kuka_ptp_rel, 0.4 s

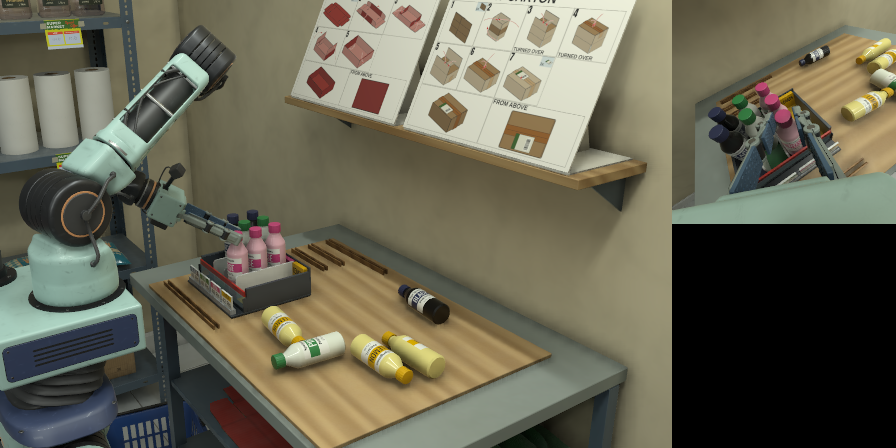R joints -13 55 57 131 76 -98 -21, 415 227 164, 79 -32 -52, -37 -93 0, 32. Torso joints 437. Base. Camera -231 -1136 726, 53 78 -34, 83 -56 -1

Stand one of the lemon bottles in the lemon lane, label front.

PTP_REL {A1 3.48, A2 -7.33, A3 5.47, A4 1.36, A5 7.18, A6 3.59, A7 -3.39}
